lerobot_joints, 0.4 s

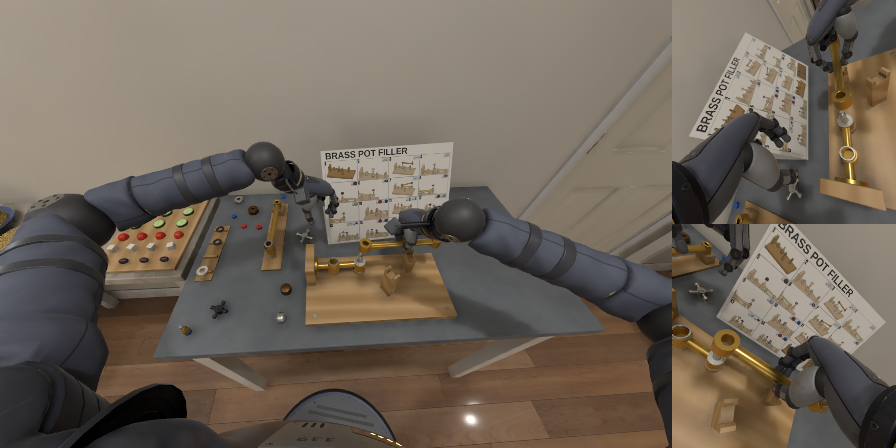R joints 67 43 -74 120 43 -78 60, 511 -102 149, 1 1 -100, 97 26 1, 12, tips 15 33 124, 24 60 125, 7 60 125, -10 43 56, -22 41 51. L joints 77 48 -77 108 73 -60 16, 540 120 181, 0 0 -100, -71 71 0, 39, tips 15 -20 124, 24 -74 126, 7 -74 125, -10 -40 66, -21 -39 59. Torso joints 758. Base. Camera 129 13 609, 67 11 -74, 16 -99 0
{"right_j1.pos": 66.9, "right_j2.pos": 42.9, "right_j3.pos": -73.7, "right_j4.pos": 120.0, "right_j5.pos": 43.3, "right_j6.pos": -78.2, "right_j7.pos": 59.7, "right_grip.pos": 13, "right_thumb_x.pos": 15.3, "right_thumb_y.pos": 32.8, "right_thumb_z.pos": 124.1, "right_index_x.pos": 23.6, "right_index_y.pos": 60.1, "right_index_z.pos": 125.2, "right_middle_x.pos": 7.3, "right_middle_y.pos": 60.2, "right_middle_z.pos": 125.5, "right_ring_x.pos": -10.0, "right_ring_y.pos": 43.1, "right_ring_z.pos": 55.8, "right_little_x.pos": -21.8, "right_little_y.pos": 41.4, "right_little_z.pos": 51.0, "left_j1.pos": 76.9, "left_j2.pos": 48.3, "left_j3.pos": -77.2, "left_j4.pos": 108.3, "left_j5.pos": 73.2, "left_j6.pos": -59.5, "left_j7.pos": 16.0, "left_grip.pos": 40, "left_thumb_x.pos": 15.0, "left_thumb_y.pos": -20.0, "left_thumb_z.pos": 124.3, "left_index_x.pos": 24.2, "left_index_y.pos": -74.1, "left_index_z.pos": 125.8, "left_middle_x.pos": 6.6, "left_middle_y.pos": -73.5, "left_middle_z.pos": 125.2, "left_ring_x.pos": -10.0, "left_ring_y.pos": -40.0, "left_ring_z.pos": 65.9, "left_little_x.pos": -21.2, "left_little_y.pos": -39.4, "left_little_z.pos": 59.3, "t1.pos": 757.9, "forward.pos": 0.0, "left.pos": 0.0, "turn_left.pos": 0.0}

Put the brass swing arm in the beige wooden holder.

{"right_j1.pos": 66.3, "right_j2.pos": 41.1, "right_j3.pos": -74.7, "right_j4.pos": 119.6, "right_j5.pos": 40.9, "right_j6.pos": -79.8, "right_j7.pos": 63.0, "right_grip.pos": 0, "right_thumb_x.pos": 17.1, "right_thumb_y.pos": 54.6, "right_thumb_z.pos": 115.8, "right_index_x.pos": 21.8, "right_index_y.pos": 49.4, "right_index_z.pos": 121.3, "right_middle_x.pos": 6.0, "right_middle_y.pos": 48.5, "right_middle_z.pos": 120.3, "right_ring_x.pos": -10.2, "right_ring_y.pos": 43.4, "right_ring_z.pos": 55.7, "right_little_x.pos": -21.4, "right_little_y.pos": 41.4, "right_little_z.pos": 51.0, "left_j1.pos": 76.9, "left_j2.pos": 48.4, "left_j3.pos": -77.2, "left_j4.pos": 108.4, "left_j5.pos": 73.2, "left_j6.pos": -59.5, "left_j7.pos": 16.1, "left_grip.pos": 40, "left_thumb_x.pos": 15.1, "left_thumb_y.pos": -20.3, "left_thumb_z.pos": 124.4, "left_index_x.pos": 24.2, "left_index_y.pos": -74.1, "left_index_z.pos": 125.8, "left_middle_x.pos": 6.1, "left_middle_y.pos": -73.4, "left_middle_z.pos": 125.1, "left_ring_x.pos": -10.1, "left_ring_y.pos": -40.0, "left_ring_z.pos": 65.6, "left_little_x.pos": -20.9, "left_little_y.pos": -39.5, "left_little_z.pos": 59.4, "t1.pos": 758.0, "forward.pos": 0.0, "left.pos": 0.0, "turn_left.pos": 0.0}
